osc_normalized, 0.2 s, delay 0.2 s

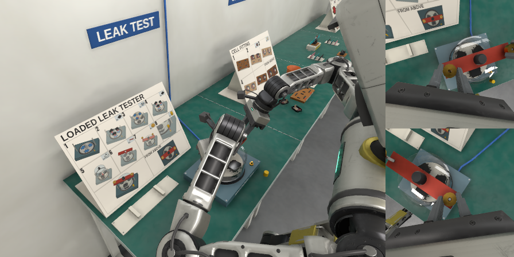R 391 -199 138, 34 25 -90, 60 -80 0, 30. L 421 -9 159, 33 -27 -91, -62 -78 1, 31. Base. Camera 208 467 708, 39 -66 -64, -86 -52 1

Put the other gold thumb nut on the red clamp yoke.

[0.000, 0.000, 0.000, 0.000, 0.000, 0.000, 1.00, -0.001, -0.001, -0.059, 0.000, 0.000, 0.000, 1.00, 0.000, 0.000, 0.000]
